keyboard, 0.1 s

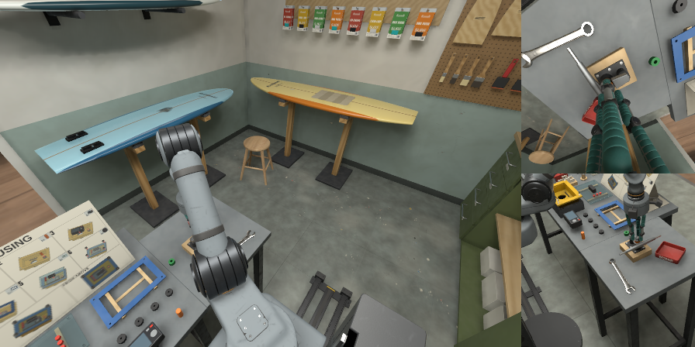R -256 752 561, -1 100 0, -38 -1 -92, 25. Base. Camera 854, 0 63 78, 100 0 0

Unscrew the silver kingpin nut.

> x15
